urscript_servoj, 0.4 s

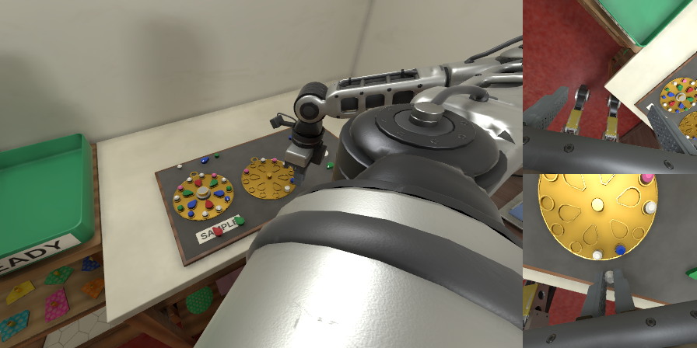R joints 85 120 -105 129 79 -73 11, 193 -460 841, 0 0 -100, 0 -100 0, 12. L joints 110 6 -86 70 -73 102 -114, 463 -13 1089, 0 0 -100, 0 -100 0, 110. Torso joints 377. Base. Head -60 45. Camera 81 -70 1253, 35 -61 -71, -87 -50 0
servoj([1.4777, 2.0860, -1.8352, 2.2510, 1.3806, -1.2786, 0.1851]) # right
rq_move(228) # right
servoj([1.9154, 0.1121, -1.5090, 1.2195, -1.2785, 1.7780, -1.9926]) # left
rq_move(0) # left
set_torso([0.377])
set_base([0.000, 0.000, 0.0000])
set_head([-1.0465, 0.7872])

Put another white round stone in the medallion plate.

servoj([1.4676, 1.8782, -1.8649, 2.2680, 1.3354, -1.2551, 0.4207]) # right
rq_move(254) # right
servoj([1.9157, 0.1121, -1.5086, 1.2204, -1.2782, 1.7781, -1.9918]) # left
set_base([0.000, 0.000, 0.0001])
set_head([-1.0455, 0.7870])
